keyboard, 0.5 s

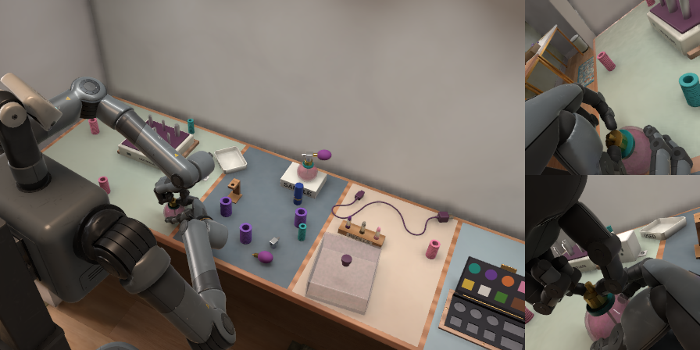R -243 1199 1106, -84 46 31, 35 1 94, 62, tips 16 7 124, 27 85 125, 6 86 125, -14 43 56. L -250 1159 1106, 0 100 0, 97 1 -26, 11, tips 17 -27 108, 25 -63 110, 6 -45 63, -14 -43 56. Base. Camera 1230, 2 68 73, 100 -3 0

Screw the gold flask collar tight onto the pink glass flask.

R> x16 L> d2 r1 s1 q29 z7 thumb 0 4 -1 index 0 -5 -1 middle 0 0 6 ring 0 3 6
